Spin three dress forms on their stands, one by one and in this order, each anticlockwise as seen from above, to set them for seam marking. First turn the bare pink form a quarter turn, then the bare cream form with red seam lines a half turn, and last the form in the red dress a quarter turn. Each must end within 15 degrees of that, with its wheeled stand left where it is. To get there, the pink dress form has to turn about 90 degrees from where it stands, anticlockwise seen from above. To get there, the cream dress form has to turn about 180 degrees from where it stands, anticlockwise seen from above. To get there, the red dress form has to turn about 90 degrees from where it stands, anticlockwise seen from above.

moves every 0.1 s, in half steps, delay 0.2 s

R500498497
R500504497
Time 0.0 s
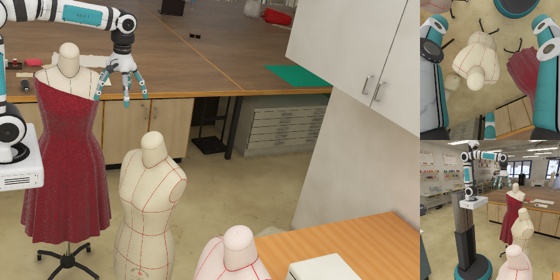C527 R448653607500600500457500590158t500410647i585472647m553573647r447573647l415472647e362583553

R499516496e500518500
R499532496e499536498
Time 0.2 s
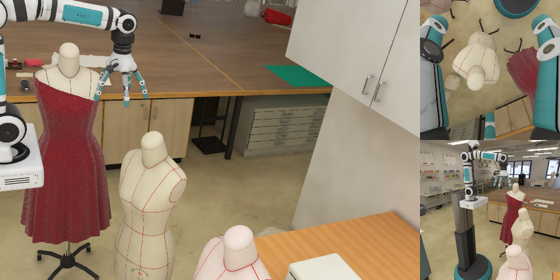C527 R448653607500600500457500590158t500410647i585472647m553573647r447573647l415472647e362583553

R498546497e500546500
R499554498e500544500
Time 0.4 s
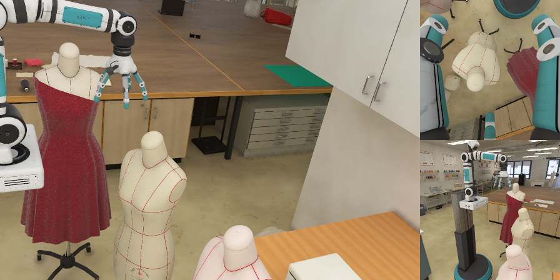C527 R448657607500600500457500590158t500410647i585472647m553573647r447573647l415472647e362587553

R500550497e500542500
R500540497e500542500
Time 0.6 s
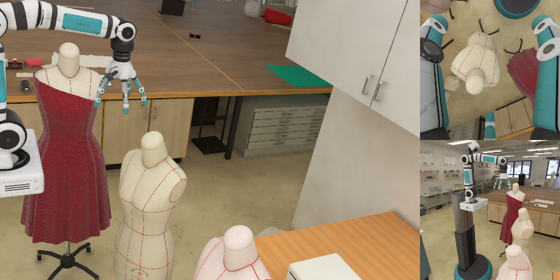C527 R448662607500600500457500590158t500410647i585472647m553573647r447573647l415472647e362592553

R500538497e500542500
R500540497e500542500
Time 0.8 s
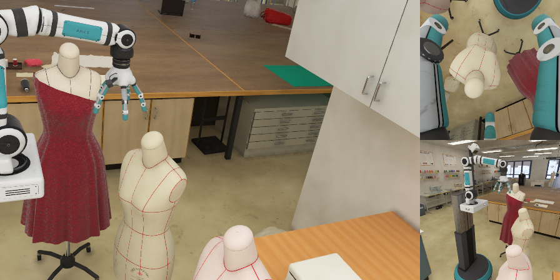C527 R448667607500600500457500590158t500410647i585472647m553573647r447573647l415472647e362596553

R500538497e500542500
R500526497e499542498
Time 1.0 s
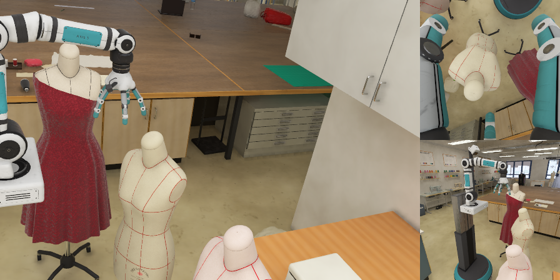C527 R448672607500600500457500590158t500410647i585472647m553573647r447573647l415472647e362601553

hold
R499500496
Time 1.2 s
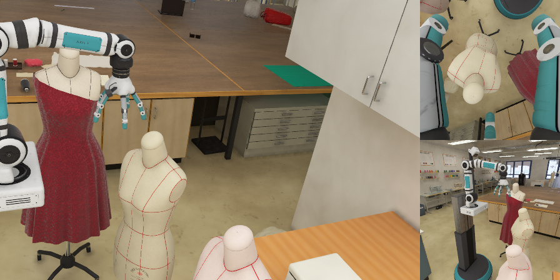C527 R448675607500600500457500590158t500410647i585472647m553573647r447573647l415472647e362605553

hold
hold
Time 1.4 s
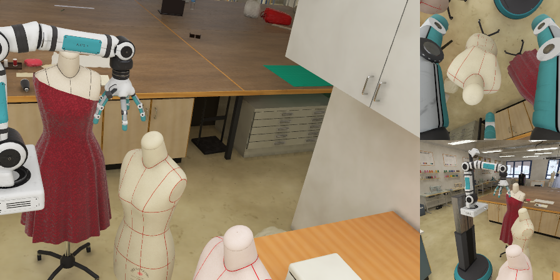C527 R448675607500600500457500590158t500410647i585472647m553573647r447573647l415472647e362606553

hold
R507502493499504496500
R515504487497506490500
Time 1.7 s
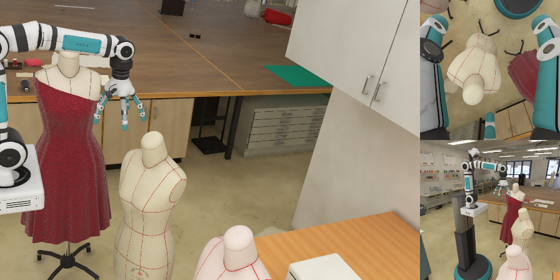C527 R448675607500600500457500590158t500410647i585472647m553573647r447573647l415472647e362606553

R526506481496510484500
R536508474495516479500
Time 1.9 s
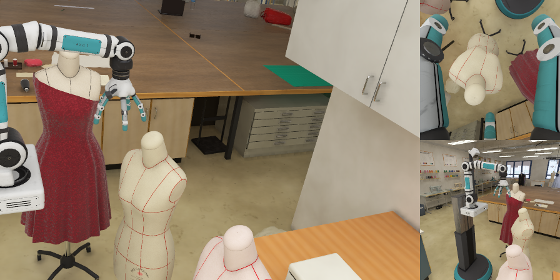C527 R450675606504600499459502591158t500410647i585472647m553573647r447573647l415472647e362606552

R545510470493520473500
R550512467493522470500
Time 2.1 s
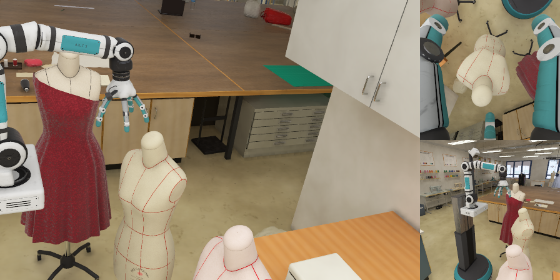C527 R454676604511599497465507593158t500410647i585472647m553573647r447573647l415472647e361606552

R553514464493522470500
R556514462493524470500
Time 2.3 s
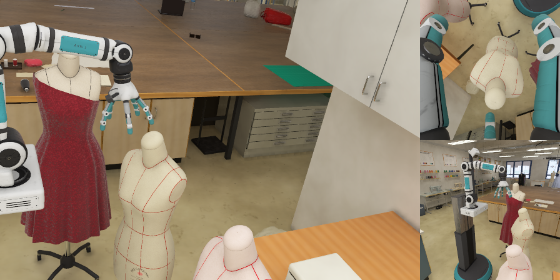C527 R459678600521598493474513596158t500410647i585472647m553573647r447573647l414472647e360606551

R559514462493524470500
R562514463496526471500
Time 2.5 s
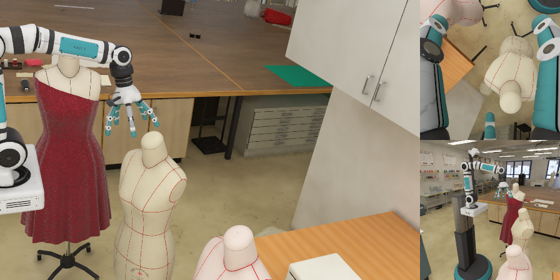C527 R465679597530595488483517597158t500410647i586472647m553573647r447573647l414472647e360606552

R564516462496526471500
R567518459496526471500
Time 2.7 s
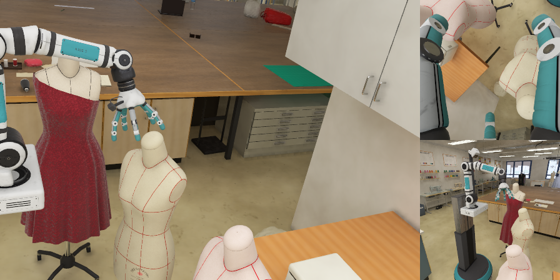C527 R472681593538591483495520598158t500410647i586472647m553573647r447573647l414472647e362606553

R572520456497528472500
R573520455499528474500
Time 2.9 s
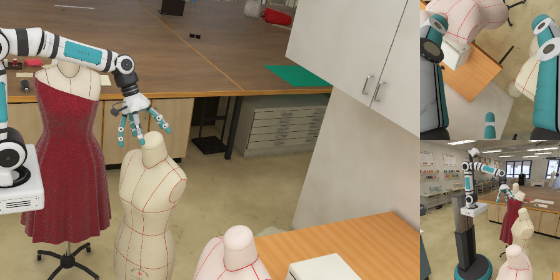C527 R478682590544587480503521598158t500410647i586472647m553573647r447573647l414472647e363606553

R579520453500530476500
R583522451503530476500
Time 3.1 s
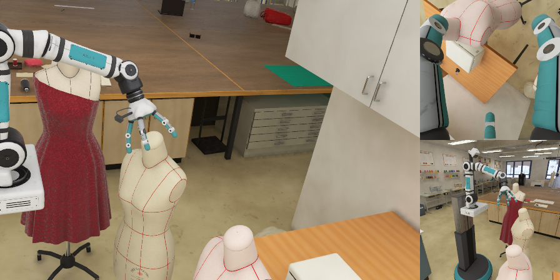C527 R488684584551582473518521596158t500410647i586472647m553573647r447573647l414472647e368606556

R586524448504530478500
R588526447505532479500
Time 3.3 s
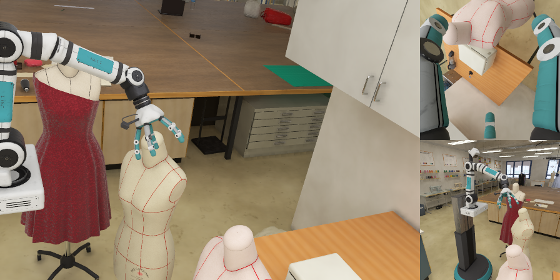C527 R496687579554578468530518594158t500410647i586472647m553573647r447573647l414472647e374606559

R592526446507532483500
R591528445508532484500
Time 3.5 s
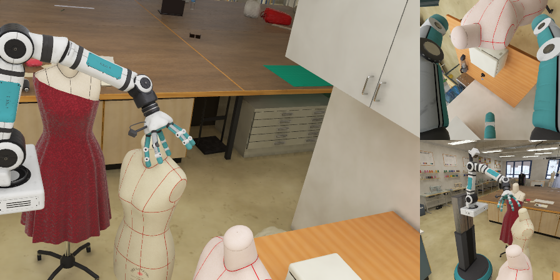C527 R503689575555575464539515591158t500410647i586472647m553573647r447573647l414472647e378606560

R591530445510532486500
R591532445511532487500
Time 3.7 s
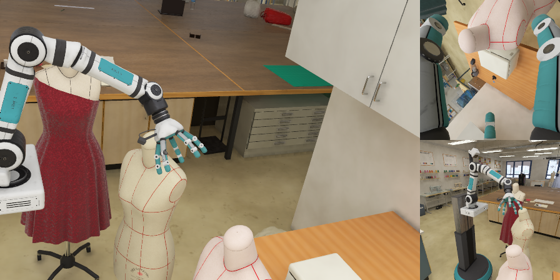C527 R516692568555573458553508584158t500410647i586472647m553573647r447573647l414472647e391609564

R591532445513532488500
R588536444513532488500
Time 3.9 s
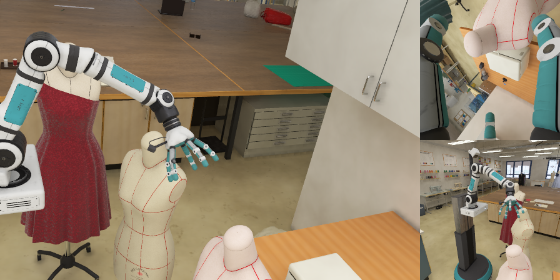C527 R525696562553572455563503578158t500410647i586472647m553573647r447573647l414472647e401613565

R584540445511532487500
R582544446511532487500
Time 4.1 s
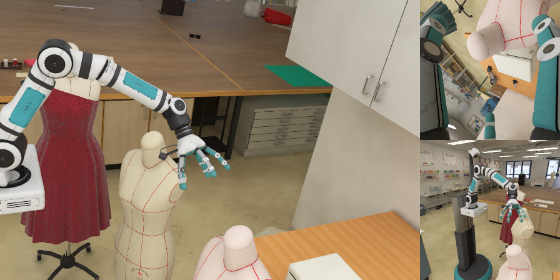C527 R533699558551572453569498572158t500410647i586472647m553573647r447573647l414472647e406615566

R578548447511530487500
R570552450511528487500
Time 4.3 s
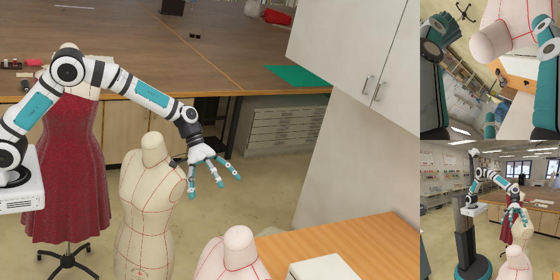C527 R544704551547572449579491561158t500410647i586472647m553573647r447573647l414472647e420623566

R556552458508526487500
R540546466506522491500
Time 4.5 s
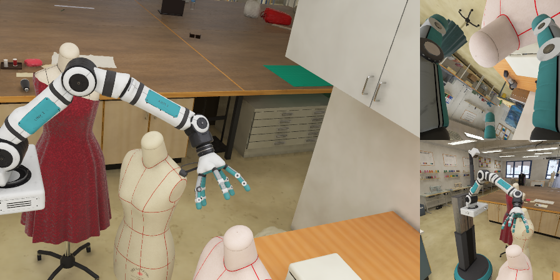C527 R551710546545572448584485551158t500410647i586472647m553573647r447573647l414472647e428630565

R523536476504514492500
R510524486504508495500
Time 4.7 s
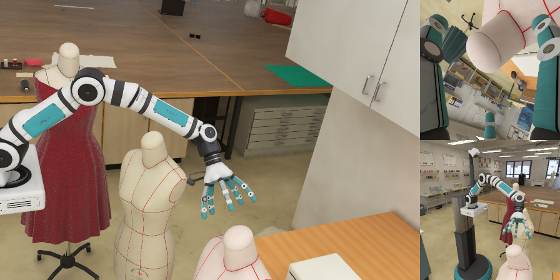C527 R556715542542572445588481544158t500410647i586472647m553573647r447573647l414472647e434636564

R503510493
hold
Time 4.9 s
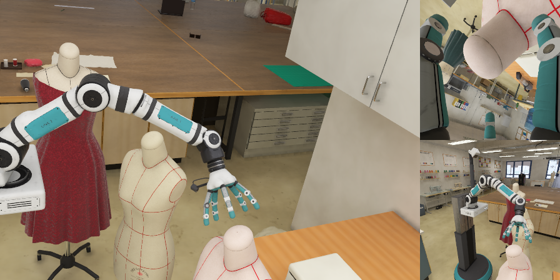C527 R558718540542572445589479540158t500410647i586472647m553573647r447573647l414472647e436638564

R497498500499500498500
R497498500
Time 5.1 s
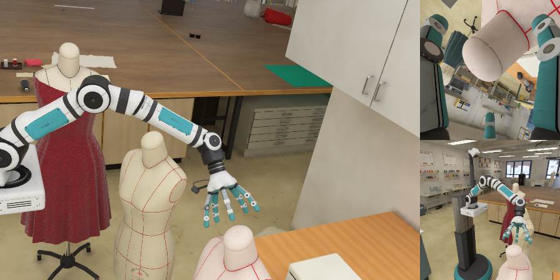C527 R558719540542572445589479540158t500410647i586472647m553573647r447573647l414472647e436638564

hold
hold
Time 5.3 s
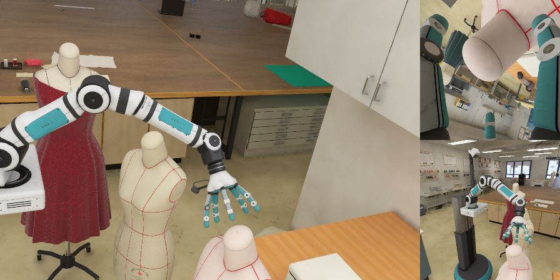C527 R558719540542572445589478540158t500410647i586472647m553573647r447573647l414472647e436638564

hold
R496498498
hold
R496496498
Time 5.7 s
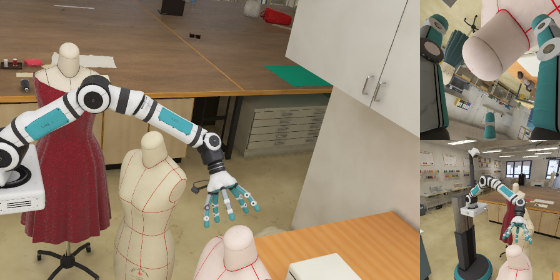C527 R558719540542572445589478540158t500410647i586472647m553573647r447573647l414472647e436638564

hold
hold
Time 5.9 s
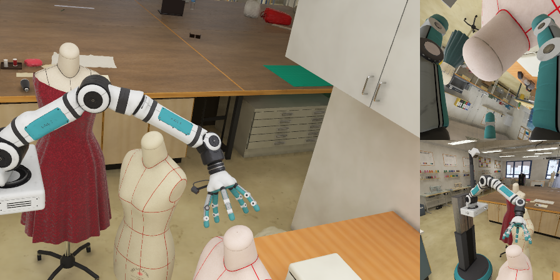C527 R558719540542572445589478540158t500410647i586472647m553573647r447573647l414472647e436638564

hold
R506514488t500503500i497501500m498497500r502497500l503501500
R516532474t500507500i493502500m496494500r504494500l507502500
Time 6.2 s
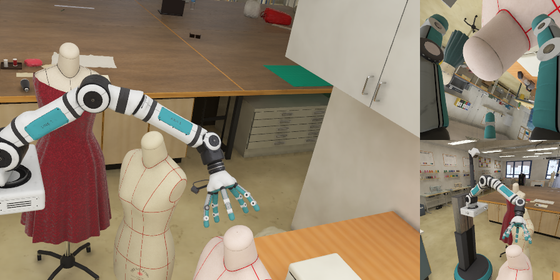C527 R558718540542572445589478540158t500410647i586472647m553573647r447573647l414472647e436638564

R524548461t500510500i491503500m495492500r505492500l509503500
R527552459t500510500i490503500m494492500r506492500l510503500
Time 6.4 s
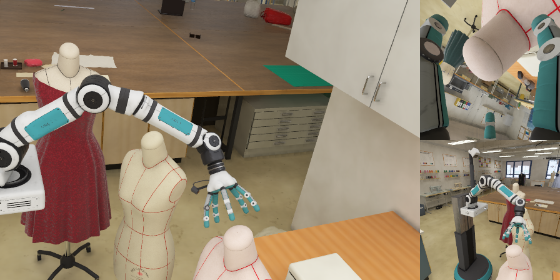C527 R559721539542572445589479540158t500412647i583473647m551571647r449571647l417473647e438640563

R523546466t500509500i490503500m494492500r506492500l510503500
R516534474t500506500i490503500m494492500r506492500l510503500
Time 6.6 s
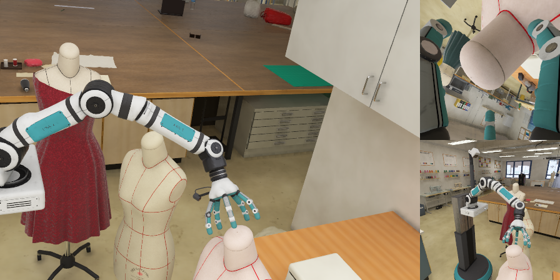C527 R562726534542572445589479540146t500419647i577475647m548565647r452565647l423475647e441645561

R508522484t500505500i490503500m494491500r506491500l510503500
R503512490t500505500i490504500m493491500r506491500l510504500
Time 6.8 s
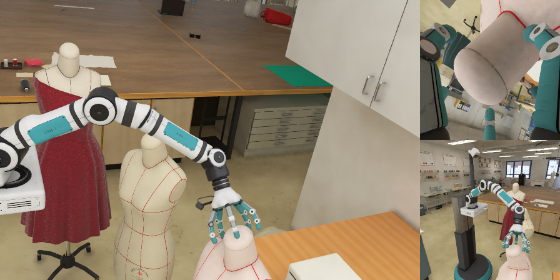C527 R564731531542572445589479540134t500425647i571477647m544560647r456560647l429477647e444648560

R499504496t500507500i490504500m493491500r507491500l510504500
Rt500508500i501500500m493491500r507491500l510504500
